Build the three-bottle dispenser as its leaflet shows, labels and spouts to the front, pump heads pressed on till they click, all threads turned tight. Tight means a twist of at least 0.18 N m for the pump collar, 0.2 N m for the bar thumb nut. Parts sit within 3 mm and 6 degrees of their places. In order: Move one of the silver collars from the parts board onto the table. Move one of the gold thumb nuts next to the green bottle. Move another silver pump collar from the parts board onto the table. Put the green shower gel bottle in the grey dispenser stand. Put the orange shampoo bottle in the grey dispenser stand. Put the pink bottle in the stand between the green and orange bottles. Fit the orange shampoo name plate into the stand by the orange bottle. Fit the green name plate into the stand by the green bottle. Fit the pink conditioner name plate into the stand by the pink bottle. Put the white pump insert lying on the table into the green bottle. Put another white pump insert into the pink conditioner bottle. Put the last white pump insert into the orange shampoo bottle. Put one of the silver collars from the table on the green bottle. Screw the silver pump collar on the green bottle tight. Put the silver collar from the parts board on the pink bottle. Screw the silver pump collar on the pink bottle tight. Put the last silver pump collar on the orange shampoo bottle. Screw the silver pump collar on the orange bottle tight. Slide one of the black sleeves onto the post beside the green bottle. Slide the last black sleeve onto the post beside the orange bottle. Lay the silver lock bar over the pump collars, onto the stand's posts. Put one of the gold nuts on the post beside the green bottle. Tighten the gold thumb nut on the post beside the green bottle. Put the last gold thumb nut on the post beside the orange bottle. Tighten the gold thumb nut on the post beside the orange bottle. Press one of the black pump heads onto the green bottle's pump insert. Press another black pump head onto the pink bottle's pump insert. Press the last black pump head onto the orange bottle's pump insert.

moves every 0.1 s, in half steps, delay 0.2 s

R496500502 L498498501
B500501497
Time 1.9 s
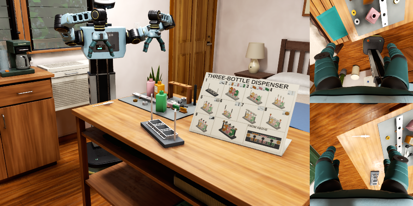C518 R423561664500600500593500537112t519434631i519566631m481566631r481434631e358519704 L500562732500600500407500462112t519566631i519434631m481434631r481566631e525520804

B502502489
B504504479
B505506468
B507508458
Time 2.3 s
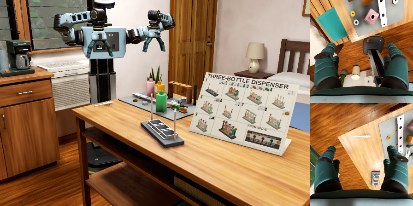C518 R421561664500600500594500535112t519434631i519566631m481566631r481434631e357519704 L499562730500600500407500464112t519566631i519434631m481434631r481566631e525520802

R499498503 B509510449
B510511441
B511512434
B513514428
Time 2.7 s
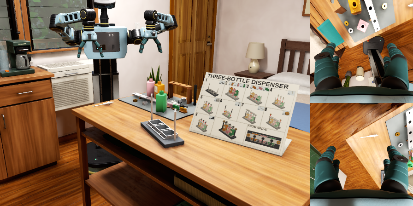C518 R406561660500600500597500522112t519434631i519566631m481566631r481434631e350519708 L493562715500600500403500477112t519566631i519434631m481434631r481566631e528520785

B514515424
B514515422
B514514421
B514514421
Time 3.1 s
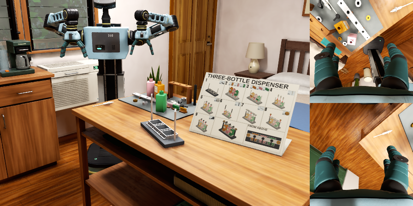C518 R382561659500600500600500501112t519434631i519566631m481566631r481434631e338519718 L479562694500600500400500499112t519566631i519434631m481434631r481566631e528520756

L496498505 B513514422
B513514426
B512513431
B511512437
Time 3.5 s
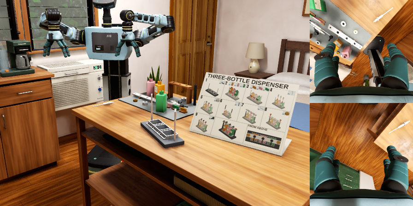C518 R356561664500600500597500477112t519434631i519566631m481566631r481434631e327519732 L458562675500600500403500523112t519566631i519434631m481434631r481566631e521520723

B509511444
B508509453
B506507463
L500498504 B505505473
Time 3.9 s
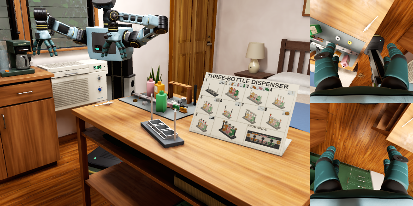C518 R338561672500600500592500460112t519434631i519566631m481566631r481434631e321519745 L440562664500600500408500540112t519566631i519434631m481434631r481566631e510520699

B503503483
hold
hold
hold
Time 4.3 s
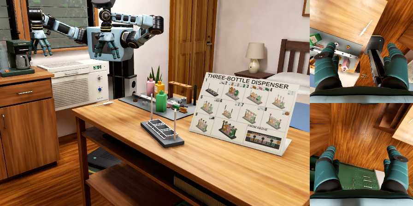C518 R331561676500600500588500453112t519434631i519566631m481566631r481434631e319519751 L432562661500600500412500547112t519566631i519434631m481434631r481566631e503520689

hold
hold
L502500499499504498500t500499500i500501500m500501500r500499500
L512510489494520497500t500497501i500505502m500505502r500495502
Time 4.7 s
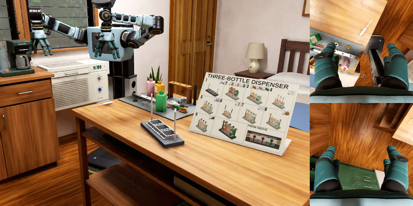C518 R331561676500600500588500453112t519434631i519566631m481566631r481434631e319519751 L433562661500600500411500546112t519566631i519434631m481434631r481566631e503520689

L526520473486542491500t500492503i500513504m500513504r500487504
L548538448479568486500t500497501i500505502m500505502r500495502
L566552427473588478500t500494501i500510502m500510502r500490502
L581564408473596474500t500490502i500515503m500515503r500485503
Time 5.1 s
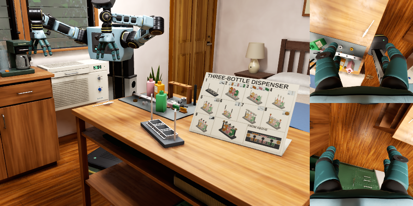C518 R331561676500600500588500453112t519434631i519566631m481566631r481434631e319519751 L435564658502600496418504558104t519561633i519441633m481441633r481559633e504521689

L590572399474596468500t500504499i500494498m500494498r500506498e535544511
L592576396478588466500t500507497i500489496m500489496r500511496e534542514
L594576395479584464500t500509497e532540515
L594576395481578463500e529548512
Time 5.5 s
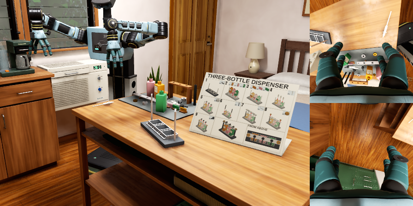C518 R331561676500600500588500453112t519434631i519566631m481566631r481434631e319519751 L447574643509597480458522588096t519558633i519446635m481446635r481554635e509528690

L596576394482574462500t500501500
L596578394483572459500r500501500
L595580392485570458500
L594582395487570453500
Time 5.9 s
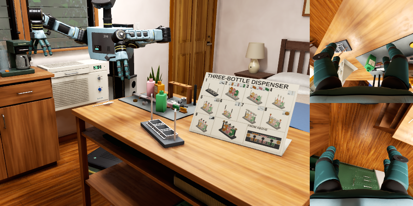C518 R331561676500600500588500453112t519434631i519566631m481566631r481434631e319519751 L462587626516592465504535594112t519564631i519436631m481436631r481564631e514535692

L594582395488570450500
L592582396488572446500e491530487
L591584397489574440500e483532480
L587586399491578430500e472532472
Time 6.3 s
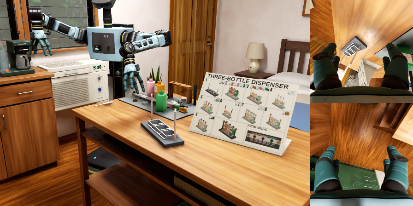C518 R331561676500600500588500453112t519434631i519566631m481566631r481434631e319519751 L477600608522585453547533582112t519564631i519436631m481436631r481564631e515540692

L580588407491576426500e466534466
L561576426493562438500e463532472
Re503504496 L541560449494542458500e470534477
L522536473497524477500
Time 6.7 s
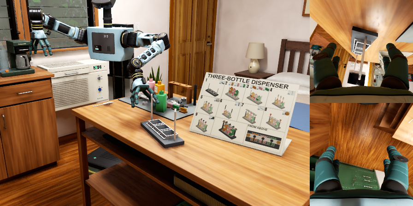C518 R331561676500600500588500453112t519434631i519566631m481566631r481434631e319519751 L491614591529574439584512554112t519564631i519436631m481436631r481564631e511545688

hold
hold
L501500502
hold
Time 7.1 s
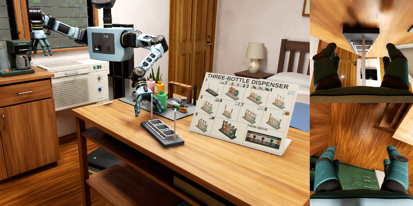C518 R331561676500600500588500453112t519434631i519566631m481566631r481434631e319519751 L495620586530569434591500541112t519564631i519436631m481436631r481564631e508548686

hold
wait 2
L498496505
L498494505
hold
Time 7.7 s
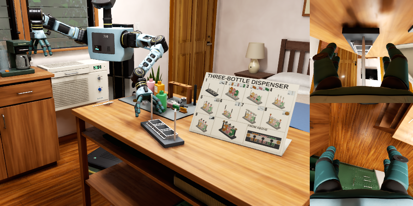C518 R331561676500600500588500453112t519434631i519566631m481566631r481434631e319520751 L495620586530569434591500541112t519564631i519436631m481436631r481564631e508549686

hold
hold
L502514495499498498500
L504530487
L506548481
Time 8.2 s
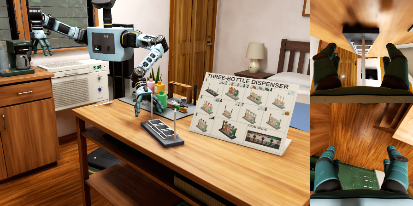C518 R331561676500600500588500453112t519434631i519566631m481566631r481434631e319520751 L495620586530569434591500541112t519564631i519436631m481436631r481564631e508549686

L508556480
L507548483
L505534488
L503518496
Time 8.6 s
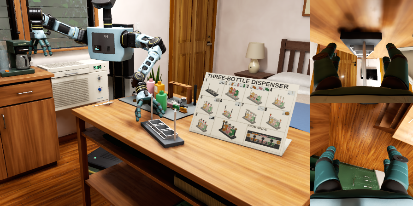C518 R331561676500600500588500453112t519434631i519566631m481566631r481434631e319520751 L496626583531568434591499542112t519564631i519436631m481436631r481564631e504551683

hold
hold
hold
L499498503
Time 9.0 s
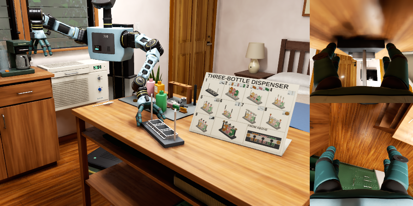C518 R331561676500600500588500453112t519434631i519566631m481566631r481434631e319520751 L497631581531568434591500542112t519564631i519436631m481436631r481564631e500554681

hold
Lt500495500i500507500m500507500r500494500
Lt500489500i500513500m500513500r500488500
Lt500489500i500512500m500512500
Lt500499500i500503501m500503501r500498500
Lt500494501i500513502m500511502r500489502
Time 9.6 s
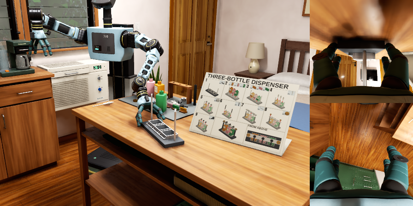C518 R331561676500600500588500453112t519434631i519566631m481566631r481434631e319520751 L497631581531568434591500542101t519559632i519442631m481442631r481559632e500554681

Lt500486502i500526502m500523502r500477502
Lt500479501i500534500m500532499r500469500
Lr500475499
Lt500479500i500537497m500517496r500478497
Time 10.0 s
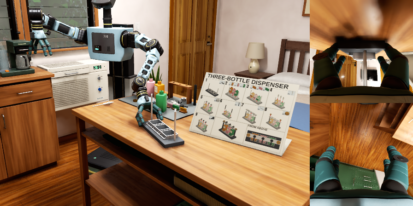C518 R331561676500600500588500453112t519434631i519566631m481566631r481434631e319520751 L497631581531568434591500541091t519554632i519447632m481455633r481546633e500554681

Lt500485501i500527500m500504499r500488499
Lt500490500i500520500m500497499r500495499
Lt500494500i500515501m500493500r500501499
Lt500496500i500512501m500489500r500504499
L497496504t500498500i500508501m500487500r500506499
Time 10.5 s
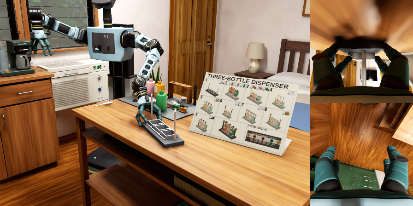C518 R331561676500600500588500453112t519434631i519566631m481566631r481434631e319520751 L497631581531568434591500542090t518552631i519445631m481468632r481542633e500554681

L494496510t500499501i500506501m500489500r500506500
L487494518497502499500t500499501i500505501m500492499r500506500
L475494533t500495501i500509501m500499500r500499500
L466494547t500489501i500517501m500510500r500489500
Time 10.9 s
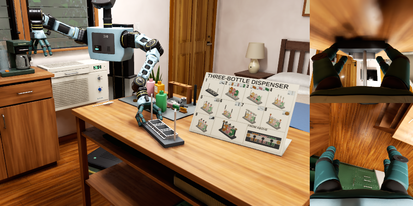C518 R331561676500600500588500453112t519434631i519566631m481566631r481434631e319520751 L497631581531568434591500542092t518554631i519446631m481455633r481548632e500554681

L454494560t500480501i500527500m500522499r500477499
L446494569t500475500i500532498m500527497r500473498
L446496573t500504499i500491499m500488499r500511499
L445498576t500513499e517490511
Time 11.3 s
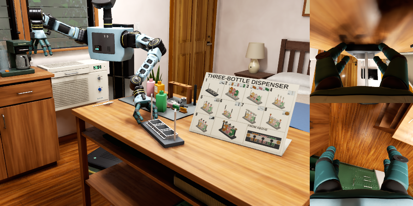C518 R331561676500600500588500453112t519434631i519566631m481566631r481434631e319520751 L491631588530567432591500541061t518542632i519464632m481466632r481535632e504553683

L454498567
L469498545
Lm500496499
hold
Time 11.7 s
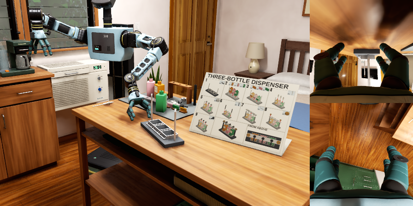C518 R331561676500600500588500453112t519434631i519566631m481566631r481434631e319519751 L483630599530567432591500540081t518550631i519452632m481452632r481548632e508551686

Li500499500
hold
L495492503t500492500i500508500m500508500r500493500
L484478504t500488500i500511500m500512500r500489500
L467456506t500488500i500511500m500512500
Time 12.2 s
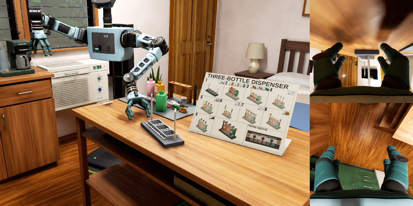C518 R331561676500600500588500453112t519434631i519566631m481566631r481434631e319519751 L482630601530567433591500541084t518550631i519450631m481450631r481550632e509551686

L444424513t500488500i500511500m500512500r500489500
L430394521t500489500i500512500m500511500r500489500
L424374532t500495500i500505500m500505500r500490500
L429366546t500496500i500505500m500505500r500495500
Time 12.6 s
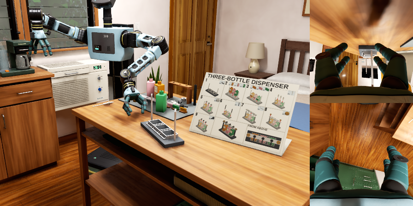C518 R331561676500600500588500453112t519434631i519566631m481566631r481434631e319519751 L476623602530567433591500541056t518535631i519463631m481464631r481538632e509550686

L438362559i500503499r500498499e509466509
L451362570t500493499i500510498m500510498r500492498e516466514
L465364584t500499500i500502500m500502500r500498500
L475378587t500501500
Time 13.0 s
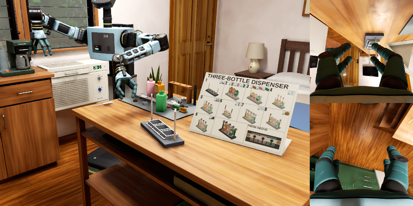C518 R331561676500600500588500453112t519434631i519566631m481566631r481434631e319519751 L465602609530567432591500540045t518530631i519469631m481469631r481531631e510545687

L488414572
L496450549m500498500r500501500
L500476527
hold
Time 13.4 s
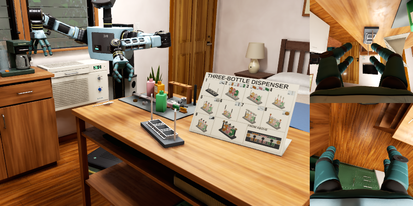C518 R331561676500600500588500453112t519434631i519566631m481566631r481434631e319519751 L462584621529567432592500540042t518529631i519471631m481471631r481529631e514542691

L499496507
hold
hold
hold
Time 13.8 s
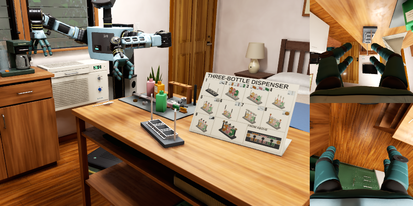C518 R331561676500600500588500453112t519434631i519566631m481566631r481434631e319519751 L462583623530567432591500541043t518530631i519471631m481470631r481529631e515542692

B500500501
B500498509
B501495521
B502491535
B502488547
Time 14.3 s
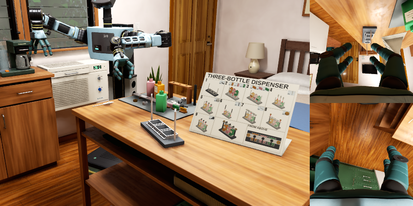C518 R332561675500600500589500454112t519434631i519566631m481566631r481434631e319519750 L463583624531567433591500542043t518530631i519471631m481470631r481529631e516541693

B502486557
B503484565
B504483571
B504482575
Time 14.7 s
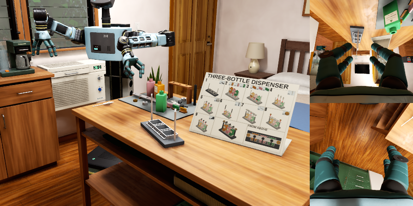C518 R342561665500600500594500466112t519434631i519566631m481566631r481434631e320519738 L479583632540567438585500553043t518530631i519471631m481470631r481529631e522541707

B504481576
B504482574
B504483570
B503485563
